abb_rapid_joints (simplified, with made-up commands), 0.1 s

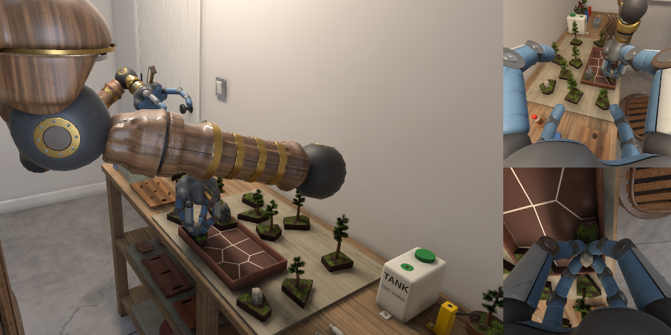R joints 18 76 -103 116 70 -83 -27, 474 88 73, 2 3 -100, -62 79 1, 20, tips 0 -19 179, 16 0 178, 0 21 179, -22 0 178. L joints 87 41 -55 110 115 -99 81, 535 385 329, 22 -91 -34, -63 -40 67, 132, tips 0 76 179, 76 0 179, 0 -76 179, -75 0 179. Torso joints 398. Base. Camera -12 -808 690, 56 74 -38, 81 -58 6
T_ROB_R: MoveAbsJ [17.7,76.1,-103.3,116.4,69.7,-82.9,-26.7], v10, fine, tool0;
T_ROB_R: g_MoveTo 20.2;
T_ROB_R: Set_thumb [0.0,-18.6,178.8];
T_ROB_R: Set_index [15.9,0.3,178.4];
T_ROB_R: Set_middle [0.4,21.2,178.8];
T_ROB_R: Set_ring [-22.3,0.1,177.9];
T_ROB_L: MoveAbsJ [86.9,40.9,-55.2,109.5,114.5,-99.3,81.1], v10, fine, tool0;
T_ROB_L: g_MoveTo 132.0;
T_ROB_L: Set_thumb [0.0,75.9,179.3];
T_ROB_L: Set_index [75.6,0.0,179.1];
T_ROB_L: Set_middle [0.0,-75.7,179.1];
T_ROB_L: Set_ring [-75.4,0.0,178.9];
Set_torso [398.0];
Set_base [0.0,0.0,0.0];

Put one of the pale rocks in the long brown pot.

T_ROB_R: MoveAbsJ [17.2,75.8,-103.4,116.4,69.3,-82.9,-26.2], v50, fine, tool0;
T_ROB_R: g_MoveTo 5.5;
T_ROB_R: Set_thumb [0.0,-11.4,174.5];
T_ROB_R: Set_index [6.9,0.3,173.4];
T_ROB_R: Set_middle [-2.5,8.2,171.9];
T_ROB_R: Set_ring [-11.4,3.0,172.1];
T_ROB_L: g_MoveTo 132.2;
T_ROB_L: Set_thumb [0.0,75.7,179.3];
T_ROB_L: Set_index [76.0,0.0,179.1];
T_ROB_L: Set_middle [0.0,-76.1,179.1];
T_ROB_L: Set_ring [-75.1,0.0,179.0];
Set_base [-0.2,0.2,0.0];
